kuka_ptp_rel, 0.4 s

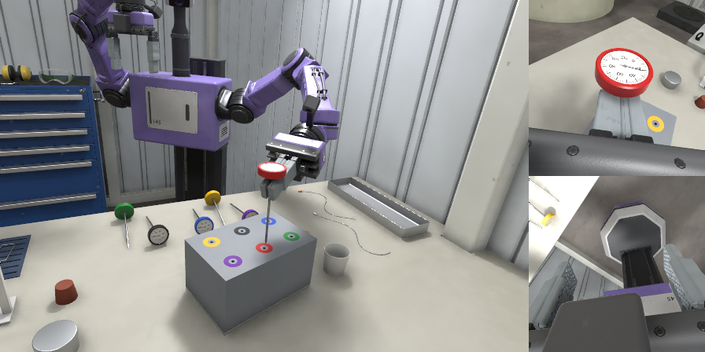R joints 145 -4 71 56 98 133 -171, 420 64 1178, 0 0 -100, 0 -100 0, 94. L joints 145 46 4 70 48 -30 98, 713 492 1042, 91 -25 -34, -26 -97 0, 3. Torso joints 627. Camera 1179 581 1258, -90 -20 -38, -24 97 7

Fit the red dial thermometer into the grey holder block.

R: PTP_REL {A1 0.02, A2 0.03, A3 0.02, A4 0.05, A5 0.01, A6 -0.02, A7 0.04}
L: PTP_REL {A1 -0.88, A2 0.75, A3 0.97, A4 0.43, A5 0.16, A6 0.90, A7 -1.64}
L: GRIP(0.0)
